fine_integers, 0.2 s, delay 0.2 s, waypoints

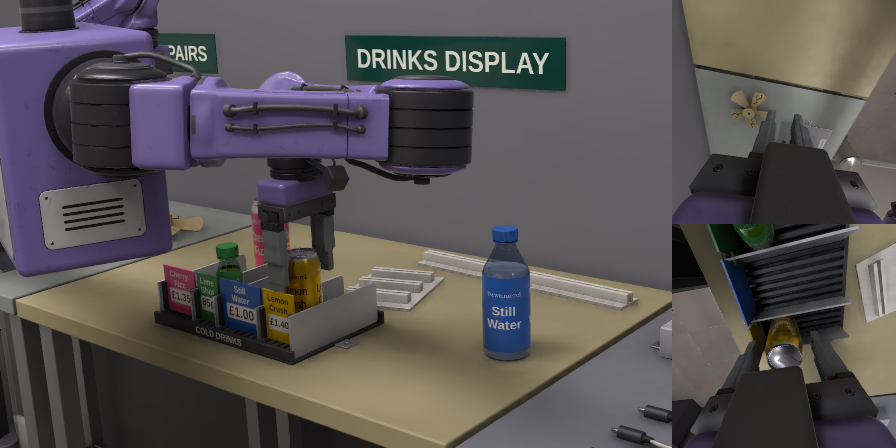R 324 -51 106, 0 0 -100, 92 38 0, 73. L 275 491 243, 1 1 -100, -92 -39 -1, 24. Base. Camera -150 -1230 494, 39 88 -25, 91 -42 -6
32378,-5149,10592,17458,26106,-51,7270,27526,49104,24260,-26129,17289,-46,2379,0,0,0

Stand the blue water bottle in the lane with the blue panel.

32403,-5127,11682,17414,26131,-16,7273,27512,49123,24210,-26122,17314,-40,2379,-2,0,-6
